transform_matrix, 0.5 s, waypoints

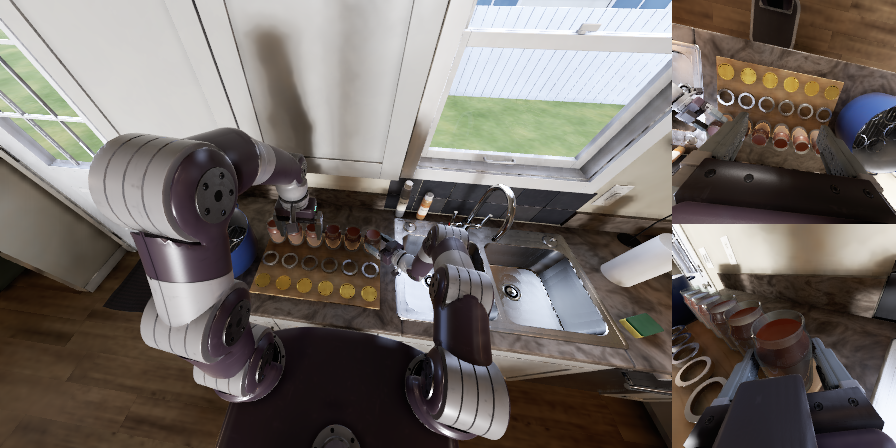R 584 -89 90, 68 68 -27, 71 -71 0, 75. L 384 155 382, 0 0 -100, 0 100 0, 94. Base. Camera 20 9 897, 62 8 -78, 12 -99 0
right matrix: 0.192 0.705 0.683 0.584 0.186 -0.709 0.680 -0.089 0.964 -0.004 -0.267 0.090; gripper: 0.075
left matrix: -1.000 0.000 -0.003 0.384 0.000 1.000 0.002 0.155 0.003 0.002 -1.000 0.382; gripper: 0.094
base: 0.000 0.000 0.000

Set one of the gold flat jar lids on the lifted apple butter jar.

right matrix: 0.181 0.706 0.684 0.527 0.183 -0.708 0.682 -0.124 0.966 0.002 -0.257 0.117; gripper: 0.064
left matrix: -0.990 -0.140 0.000 0.381 -0.140 0.990 0.003 0.110 -0.001 0.003 -1.000 0.326; gripper: 0.088
